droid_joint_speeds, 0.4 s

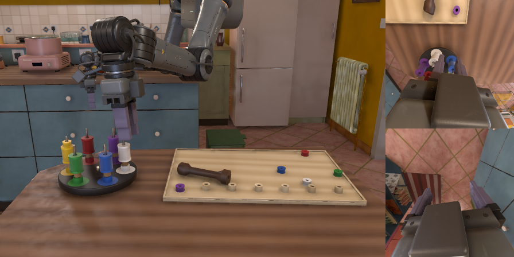R joints 11 0 2 89 0 -100 -2, 497 -261 838, 0 0 -100, 0 -100 0, 94. L joints 27 30 38 72 -4 -112 107, 418 694 997, -7 7 -99, 49 87 2, 29. Torso joints 498. Base. Camera 483 1438 1247, -26 -91 -31, -96 28 -1

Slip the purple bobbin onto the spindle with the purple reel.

[0.00, 0.00, 0.00, 0.00, 0.00, 0.00, 0.00, 0.00, -0.33, 0.12, 0.28, -0.06, -0.07, 0.09, -0.20, 0.70, 0.000, 0.000, 0.000, 0.000]
